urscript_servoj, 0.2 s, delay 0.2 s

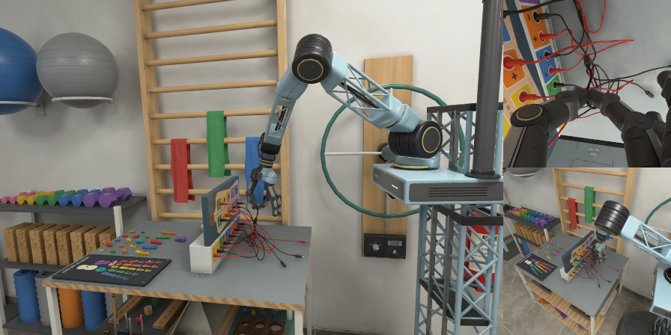R joints -29 54 -59 120 -94 -49 -68, 661 -150 1022, 24 4 -97, -93 28 -22, 0, tips 0 -11 176, 30 95 176, 0 7 179, -30 94 176. Torso joints 665. Camera 542 1211 1394, 10 -98 -15, -99 -10 -4
servoj([-0.5080, 0.9493, -1.0329, 2.0908, -1.6474, -0.8483, -1.1944])
rq_move(255)
set_thumb([0.000, -0.011, 0.176])
set_index([0.030, 0.095, 0.176])
set_middle([0.000, 0.007, 0.179])
set_ring([-0.030, 0.094, 0.176])
set_torso([0.665])

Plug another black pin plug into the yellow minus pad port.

servoj([-0.6084, 0.9666, -1.1116, 2.1581, -1.7638, -0.8793, -0.7110])
set_thumb([0.000, 0.005, 0.169])
set_middle([0.000, -0.016, 0.166])
